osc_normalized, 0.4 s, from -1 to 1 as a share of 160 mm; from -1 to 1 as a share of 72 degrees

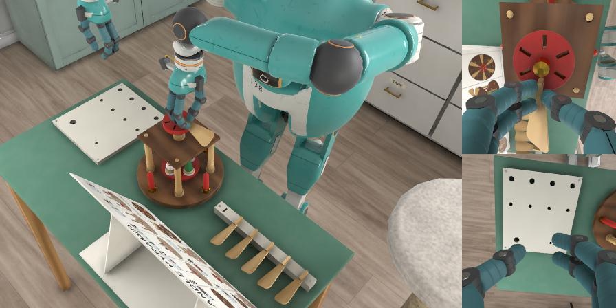R 321 -414 243, 0 0 -100, 4 100 0, 28, tips 0 -23 145, 12 22 146, -12 22 146. L 387 -97 220, 11 1 -99, -97 21 -11, 1, tips 0 10 145, 12 -8 146, -12 -8 147. Base. Camera 1000 376 976, -58 -33 -75, -54 84 4

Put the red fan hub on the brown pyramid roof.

[0.000, 0.000, 0.000, 0.000, 0.000, 0.000, 0.55, 0.000, 0.000, 0.000, 0.000, 0.000, 0.000, 0.000, 0.000, 0.000, 0.004, 0.006, -0.038, -0.014, -0.004, 0.000, 0.90, 0.000, 0.087, 0.030, 0.000, -0.071, 0.021, 0.000, -0.084, 0.031, 0.000, 0.000, 0.000]
